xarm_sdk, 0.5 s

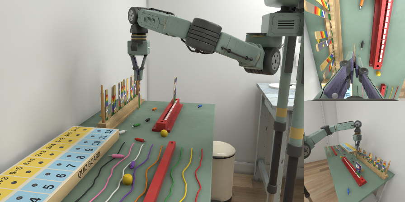R 716 43 955, 1 0 -100, -100 0 -1, 2. Base. Camera 395 1236 1145, 21 -95 -23, -98 -22 0
arm.set_servo_cartesian([716.0, 42.8, 954.5, -179.6, 0.2, -89.9])
arm.set_gripper_position(14)
base.move(0.0, 0.0, 0.0)

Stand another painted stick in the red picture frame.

arm.set_servo_cartesian([642.2, -65.2, 951.1, -179.9, -0.2, -89.9])
arm.set_gripper_position(0)
